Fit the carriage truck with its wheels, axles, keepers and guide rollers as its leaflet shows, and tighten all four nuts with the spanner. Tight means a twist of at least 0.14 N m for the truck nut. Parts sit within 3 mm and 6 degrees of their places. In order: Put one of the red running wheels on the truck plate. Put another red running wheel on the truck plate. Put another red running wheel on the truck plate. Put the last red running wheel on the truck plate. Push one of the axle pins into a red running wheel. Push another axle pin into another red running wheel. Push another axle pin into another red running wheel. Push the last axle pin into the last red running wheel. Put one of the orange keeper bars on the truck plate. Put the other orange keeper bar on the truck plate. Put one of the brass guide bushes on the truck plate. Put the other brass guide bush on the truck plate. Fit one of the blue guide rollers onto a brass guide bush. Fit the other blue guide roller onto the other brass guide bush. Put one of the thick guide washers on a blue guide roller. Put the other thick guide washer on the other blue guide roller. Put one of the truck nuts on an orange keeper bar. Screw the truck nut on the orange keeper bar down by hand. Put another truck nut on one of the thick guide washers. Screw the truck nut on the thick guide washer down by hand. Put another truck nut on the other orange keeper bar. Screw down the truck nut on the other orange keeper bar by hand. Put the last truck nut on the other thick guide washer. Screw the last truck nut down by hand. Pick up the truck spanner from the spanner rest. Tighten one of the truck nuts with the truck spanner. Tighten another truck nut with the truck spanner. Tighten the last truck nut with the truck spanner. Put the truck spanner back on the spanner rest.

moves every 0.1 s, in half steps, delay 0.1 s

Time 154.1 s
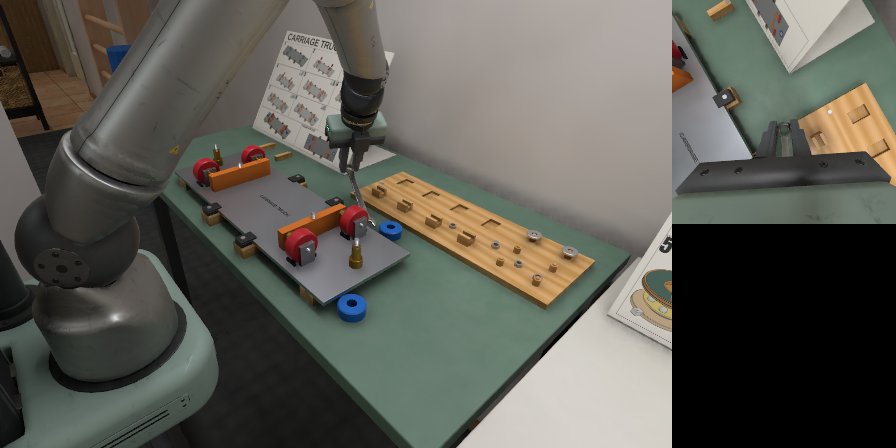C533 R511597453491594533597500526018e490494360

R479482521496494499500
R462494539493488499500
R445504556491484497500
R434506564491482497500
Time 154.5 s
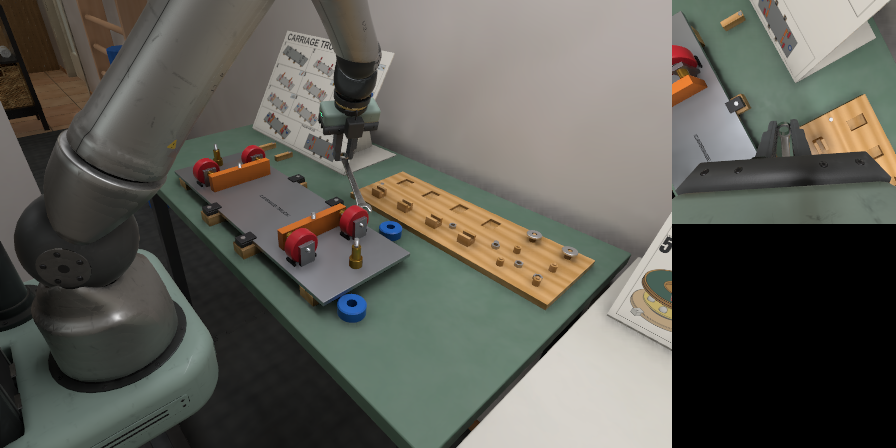C533 R505594459490595529595500531018e488494367

R429508570490480496500
R430510571490480496500
R429510570491480494500
R429508570491480494500e487530574
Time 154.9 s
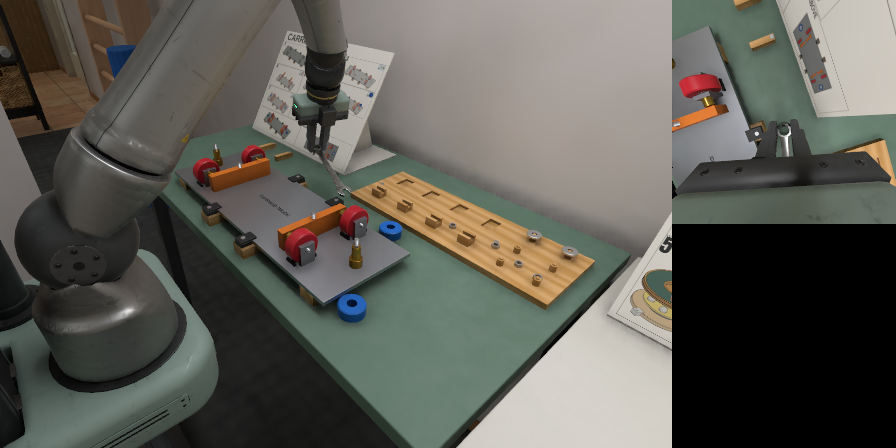C533 R489596474489597520589501546018e485499384

R430508571490480493500
R430508571491480494500
R430508571491480494500
R431508570493480493500
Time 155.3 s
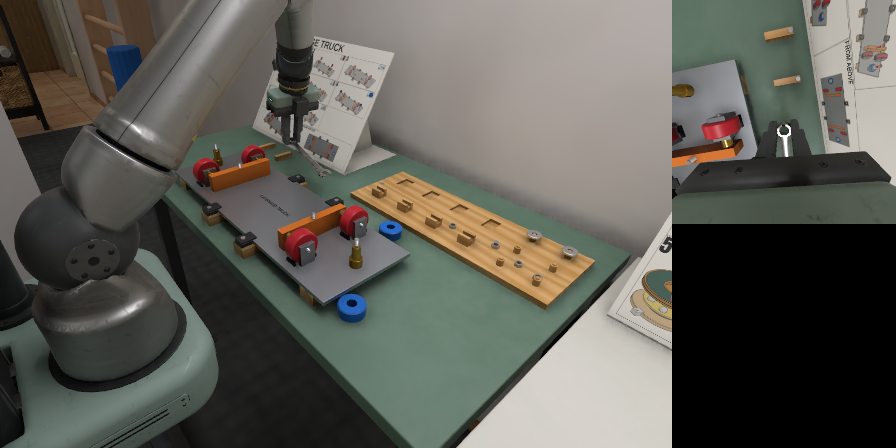C533 R473598490491599512581501559018e480508401

R430508571493480493500
R430508571491480492500
R430508571493480490500
R433508569494480492500
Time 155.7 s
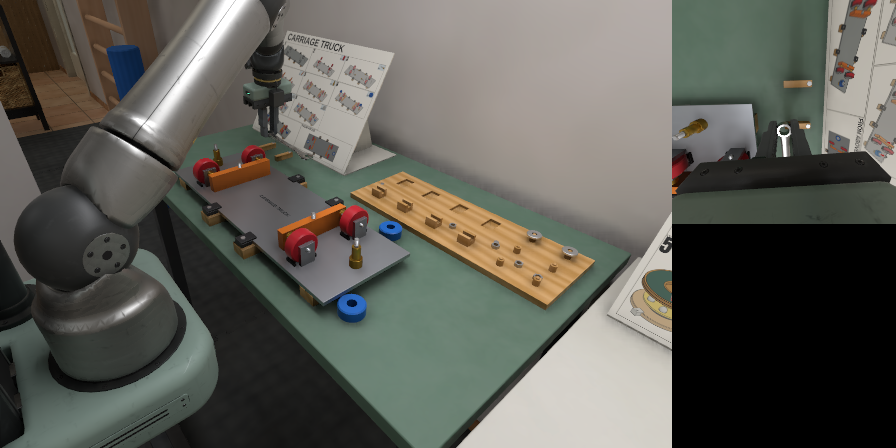C533 R457599506495600504570501571018e468520419

R447510557496484493500
R461516543497486494500
R475522526497492497500
R487528513499498499500
